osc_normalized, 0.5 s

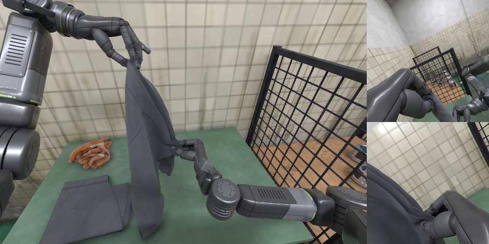R 477 -49 1131, 63 74 -23, 78 -59 23, 0, tips 16 38 125, 22 50 126, 3 48 125, -12 47 122, -28 49 109. L 488 43 1401, -23 -50 -84, -7 87 -49, 0, tips 14 -37 124, 22 -49 125, 4 -48 126, -12 -47 122, -28 -88 110. Base. Head -9 34. Camera 81 -14 1503, 81 -12 -57, -15 -99 0

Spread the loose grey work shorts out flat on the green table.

[0.000, -0.025, -0.002, 0.005, 0.000, 0.000, 1.00, 0.000, 0.000, 0.000, 0.000, 0.000, 0.000, 0.000, 0.000, 0.000, 0.000, 0.000, 0.000, 0.000, 0.000, 0.000, 0.000, -0.032, 0.001, 0.004, 0.000, 0.000, 1.00, 0.000, 0.000, 0.000, 0.000, 0.000, 0.000, 0.000, 0.000, 0.000, 0.000, 0.000, 0.000, 0.000, 0.000, 0.000, 0.000, 0.155, -0.005, 0.000, 0.000]
